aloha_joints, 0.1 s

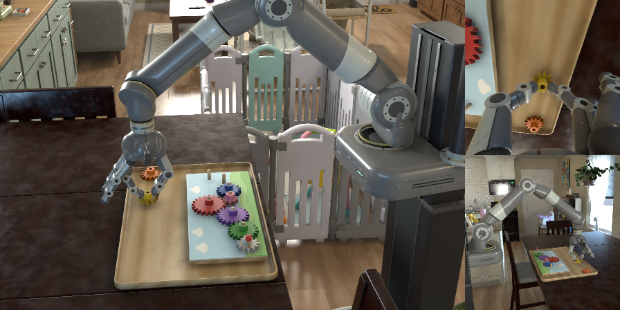R joints 6 41 -8 88 -9 59 -29, 688 -128 48, 1 0 -100, 100 -7 1, 16, tips 0 -21 176, 30 110 168, 0 19 178, -30 109 170. Torso joints 810. Base. Camera 815 1259 845, -22 -86 -45, -97 26 -1
[0.110, 0.717, -0.140, 1.529, -0.150, 1.027, -0.498, 0.10, 0.000, -0.021, 0.176, 0.030, 0.110, 0.168, 0.000, 0.019, 0.178, -0.030, 0.109, 0.170, 0.810, 0.000, 0.000, 0.000]

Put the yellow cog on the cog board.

[0.108, 0.671, -0.146, 1.529, -0.172, 1.083, -0.515, 0.01, 0.000, -0.009, 0.172, 0.030, 0.102, 0.173, 0.000, 0.001, 0.172, -0.030, 0.107, 0.170, 0.810, 0.000, 0.000, 0.000]
